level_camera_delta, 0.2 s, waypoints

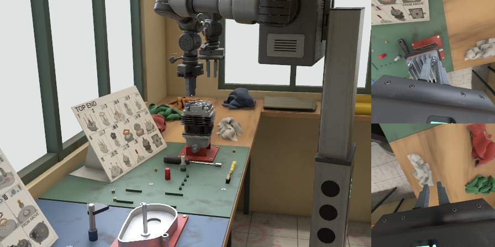R 118 347 1998, 0 100 0, -96 0 26, 20. L 16 378 1745, 0 100 0, 68 0 73, 15. Base. Camera 1435, 0 28 96, 100 1 0

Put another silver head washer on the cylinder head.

R500500500 L501512499500500500499 B500500500
